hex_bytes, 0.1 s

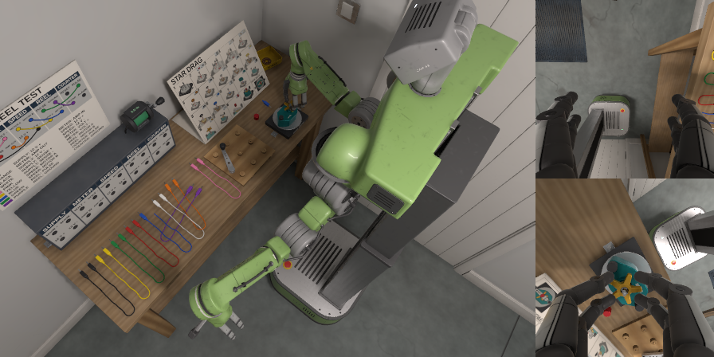R 156 1195 980, -1 100 -1, 38 -1 -93, 27, tips 19 -22 146, 18 21 146, -18 22 146, -18 -22 146. L -94 1157 166, 0 100 1, -79 -1 62, 126, tips 18 74 147, 18 -74 147, -18 -74 147, -18 74 147. Base. Camera 1309, 4 88 47, 100 -4 0

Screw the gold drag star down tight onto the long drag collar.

7FD7DE7FD7FF7F5559C9C800800800800800800800800800800800800800800800800800800000800800800800800800800800800800800800800800800
